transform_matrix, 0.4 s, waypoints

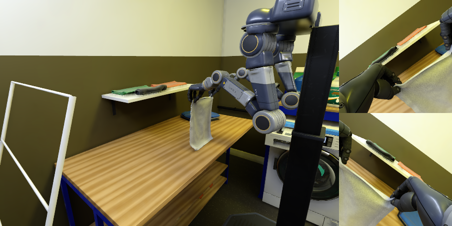R 433 -102 1131, 40 12 -91, 91 9 41, 0, tips 15 42 124, 22 51 126, 4 52 126, -13 47 122, -27 49 109. L 434 104 1130, 39 -12 -91, -91 10 -40, 0, tips 14 -40 125, 26 -51 125, 5 -51 127, -12 -47 122, -28 -49 109. Base. Camera -140 989 1354, 63 -72 -28, -76 -65 -3
right matrix: -0.129 0.909 0.396 0.433 0.989 0.089 0.118 -0.102 0.072 0.407 -0.911 1.131; gripper: 0.000; thumb: 0.015 0.042 0.124; index: 0.022 0.051 0.126; middle: 0.004 0.052 0.126; ring: -0.013 0.047 0.122; little: -0.027 0.049 0.109
left matrix: -0.136 -0.910 0.392 0.434 -0.988 0.096 -0.119 0.104 0.071 -0.404 -0.912 1.130; gripper: 0.000; thumb: 0.014 -0.040 0.125; index: 0.026 -0.051 0.125; middle: 0.005 -0.051 0.127; ring: -0.012 -0.047 0.122; little: -0.028 -0.049 0.109
base: 0.000 0.000 0.000

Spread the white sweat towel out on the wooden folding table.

right matrix: -0.127 0.908 0.398 0.459 0.989 0.088 0.115 -0.103 0.070 0.409 -0.910 1.105; thumb: 0.018 0.071 0.111; index: 0.019 0.032 0.117; middle: 0.005 0.042 0.121; little: -0.028 0.050 0.109
left matrix: -0.134 -0.909 0.394 0.461 -0.988 0.095 -0.118 0.106 0.070 -0.405 -0.912 1.104; thumb: 0.019 -0.070 0.111; index: 0.020 -0.038 0.119; middle: 0.005 -0.040 0.121
